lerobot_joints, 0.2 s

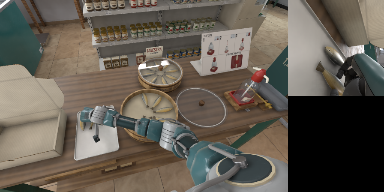R joints 36 15 -56 74 16 -42 -16, 633 19 806, 46 -26 -85, 51 86 2, 12, tips 17 27 106, 17 65 107, 6 44 64, -10 41 57, -22 41 52. Torso joints 779. Base. Camera 122 -38 1497, 57 -30 -76, -47 -88 0
{"j1.pos": 35.7, "j2.pos": 15.4, "j3.pos": -55.6, "j4.pos": 74.4, "j5.pos": 15.7, "j6.pos": -42.1, "j7.pos": -15.7, "grip.pos": 13, "thumb_x.pos": 16.8, "thumb_y.pos": 27.4, "thumb_z.pos": 106.4, "index_x.pos": 17.5, "index_y.pos": 65.5, "index_z.pos": 107.3, "middle_x.pos": 6.5, "middle_y.pos": 44.1, "middle_z.pos": 63.8, "ring_x.pos": -10.2, "ring_y.pos": 41.1, "ring_z.pos": 57.3, "little_x.pos": -21.5, "little_y.pos": 40.9, "little_z.pos": 52.0, "t1.pos": 778.7, "forward.pos": 0.0, "left.pos": 0.0, "turn_left.pos": 0.0}

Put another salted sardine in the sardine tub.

{"j1.pos": 36.5, "j2.pos": 16.2, "j3.pos": -55.2, "j4.pos": 77.7, "j5.pos": 16.6, "j6.pos": -45.1, "j7.pos": -15.7, "grip.pos": 0, "thumb_x.pos": 16.8, "thumb_y.pos": 29.4, "thumb_z.pos": 105.4, "index_x.pos": 17.5, "index_y.pos": 62.5, "index_z.pos": 106.3, "middle_x.pos": 6.5, "middle_y.pos": 44.9, "middle_z.pos": 62.6, "ring_x.pos": -10.2, "ring_y.pos": 43.0, "ring_z.pos": 56.2, "little_x.pos": -21.1, "little_y.pos": 40.6, "little_z.pos": 52.1, "t1.pos": 778.7, "forward.pos": -0.2, "left.pos": 0.0, "turn_left.pos": 0.0}
